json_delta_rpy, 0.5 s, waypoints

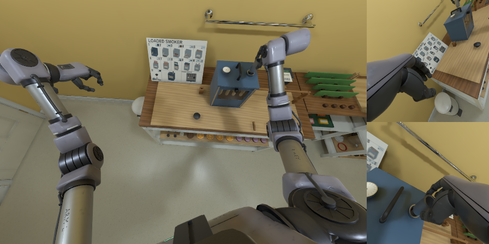R 578 -569 344, 2 -1 -100, 84 -54 2, 18, tips 15 23 124, 22 68 125, 5 45 63, -12 43 56, -28 40 51. L 682 240 378, 6 -8 -100, -53 84 -10, 28, tips 15 -25 125, 22 -69 126, 5 -68 125, -11 -41 66, -27 -38 59. Base. Camera 213 -19 838, 34 -12 -93, -33 -94 0

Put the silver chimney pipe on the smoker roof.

{"right": {"position": {"x": 2.6, "y": 3.9, "z": -2.8}, "rotation": {"roll": -7.4, "pitch": 2.6, "yaw": -0.1}, "grip": 0.03, "thumb": {"thumb_x": 3.4, "thumb_y": 16.4, "thumb_z": -3.3}, "index": {"index_x": -1.0, "index_y": -15.8, "index_z": -4.6}, "middle": {"middle_x": 0.0, "middle_y": 0.0, "middle_z": -0.1}, "ring": {"ring_x": 0.1, "ring_y": 0.4, "ring_z": 0.1}, "little": {"little_x": 0.1, "little_y": 0.4, "little_z": 0.1}}, "left": {"position": {"x": 0.0, "y": -0.2, "z": -0.2}, "thumb": {"thumb_x": 0.1, "thumb_y": -0.1, "thumb_z": 0.0}, "index": {"index_x": -0.3, "index_y": 0.0, "index_z": 0.0}, "middle": {"middle_x": 0.0, "middle_y": -0.1, "middle_z": 0.0}, "ring": {"ring_x": -0.2, "ring_y": 0.1, "ring_z": -0.5}, "little": {"little_x": -0.3, "little_y": -0.1, "little_z": -0.2}}, "base": {"forward": 0.1, "left": 0.0, "turn_left": 0.0}}
